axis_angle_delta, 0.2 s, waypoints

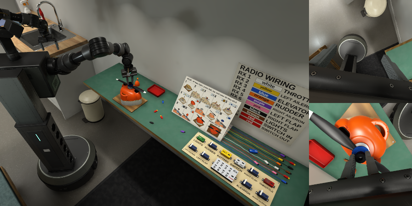R 95 -699 173, 0 -1 -100, -21 98 -1, 24. L 483 -39 289, 0 0 -100, 0 -100 0, 110. Base. Camera -1130 -758 1113, 72 -8 -69, -10 -99 0

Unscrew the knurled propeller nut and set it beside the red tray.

right position: 0.0 -0.1 -0.8; rotation: 0.00 0.00 1.00 56.7; gripper: 0.0
left position: 0.1 -0.2 0.0; rotation: 0.98 0.21 0.04 0.1
base: 0.0 0.0 0.0
